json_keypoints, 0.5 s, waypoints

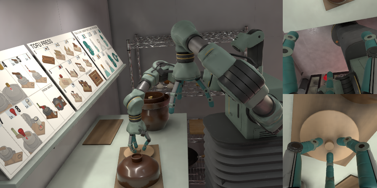R 538 -105 860, 0 -1 -100, 99 -17 0, 38, tips 0 -27 146, 23 13 147, -24 14 146. L 343 201 1182, 0 0 -100, 19 -98 0, 142, tips 0 82 147, 71 -41 147, -71 -41 147. Base. Camera 503 1137 1524, 0 -95 -30, -100 3 -8
{"right": {"points": [538.4, -103.5, 980.5, 509.7, -99.9, 860.5, 566.8, -109.6, 860.5], "thumb": [0.0, -26.6, 146.1], "index": [22.9, 13.1, 146.6], "middle": [-24.0, 14.1, 146.2]}, "left": {"points": [343.1, 201.2, 1302.0, 358.1, 121.6, 1182.0, 328.1, 280.8, 1182.1], "thumb": [0.0, 82.0, 146.6], "index": [71.1, -41.0, 146.5], "middle": [-71.1, -41.0, 146.5]}, "base": [0.0, 0.0, 0.000]}

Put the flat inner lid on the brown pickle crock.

{"right": {"points": [538.6, -103.8, 977.6, 517.4, -101.4, 857.6, 559.7, -108.6, 857.7], "thumb": [0.0, -18.8, 146.6], "index": [15.5, 8.3, 146.7], "middle": [-17.8, 10.7, 146.2]}, "left": {"points": [342.9, 201.1, 1302.1, 358.0, 121.6, 1182.0, 328.0, 280.9, 1182.2]}, "base": [0.0, -0.1, 0.000]}
